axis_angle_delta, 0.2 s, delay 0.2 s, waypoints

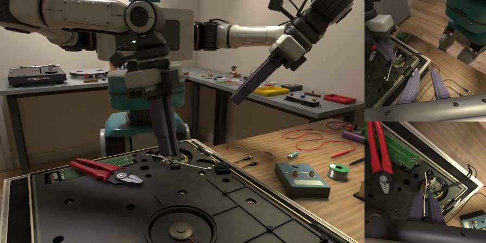R 539 -6 168, 14 14 -98, -69 72 0, 13. L 469 174 255, -31 -56 -77, -88 48 0, 30. Base. Camera 1041 -98 401, -92 22 -32, 23 97 1

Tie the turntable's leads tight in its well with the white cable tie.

right position: 0.2 0.2 -1.6; rotation: 0.17 -0.34 0.92 0.9
left position: -0.1 0.0 -0.1
base: 0.1 0.0 0.0
